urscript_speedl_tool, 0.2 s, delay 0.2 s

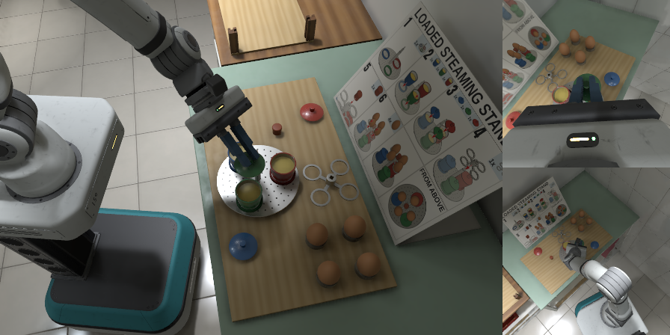R -28 587 384, 53 66 -53, -71 0 -71, 11. Camera 770, -3 85 52, 100 4 0

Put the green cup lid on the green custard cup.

speedl(in_tool([-0.077, 0.002, 0.067, 0.00, 0.00, 0.00]), a=5)
rq_move(239)
